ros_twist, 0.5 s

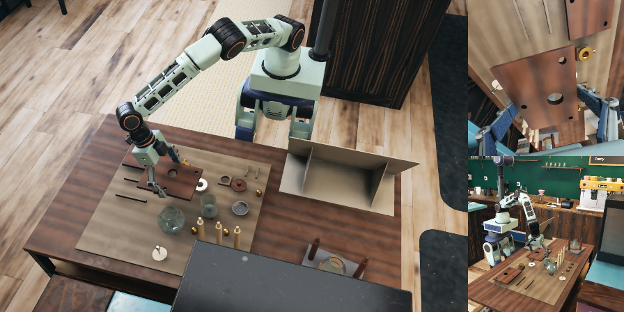R 569 -262 973, 1 34 -94, -100 3 -1, 125. Base. Camera 1271 115 2060, -61 -14 -78, -25 97 1

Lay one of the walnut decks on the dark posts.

twist: {linear: {x: 0.058, y: 0.221, z: 0.053}, angular: {x: 0.00, y: -0.02, z: -0.07}}
gripper: {position: 0.116}
cmd_vel: {linear: {x: 0.000, y: 0.000}, angular: {z: 0.000}}
